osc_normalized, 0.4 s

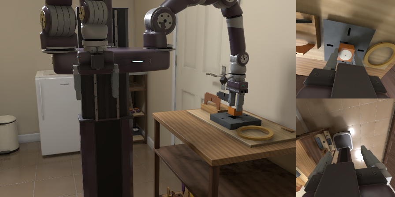R 334 -104 252, 0 0 -100, 0 -100 0, 94. L 61 565 88, 0 -1 -100, 100 3 0, 45. Base. Camera 1148 -221 426, -92 31 -23, 32 95 0

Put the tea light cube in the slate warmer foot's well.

[-0.001, -0.002, 0.000, 0.000, 0.000, 0.000, -1.00, 0.004, 0.001, -0.021, 0.000, 0.000, 0.000, 0.25, 0.000, 0.000, 0.000]
